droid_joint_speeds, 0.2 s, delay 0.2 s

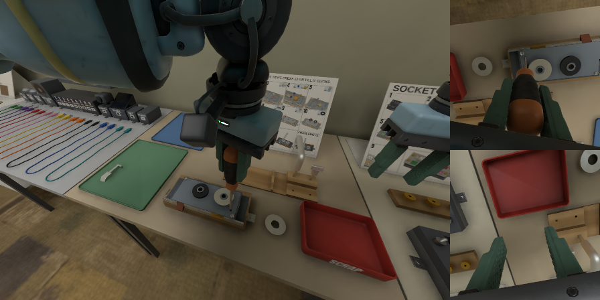R joints 137 68 -73 122 -68 112 -100, 387 -324 208, 0 0 -100, 35 94 0, 46. L joints 153 10 -92 97 -60 89 -134, 406 -28 217, 1 0 -100, 66 76 0, 29. Torso joints 330. Base. Camera 223 -5 419, 76 -4 -65, -5 -100 0

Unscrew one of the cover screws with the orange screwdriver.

[0.00, 0.00, 0.00, 0.00, 0.00, 0.00, 0.00, 0.57, -0.02, 0.00, -0.02, 0.03, -0.03, -0.03, 0.02, 1.00, 0.000, 0.000, 0.000, 0.00]
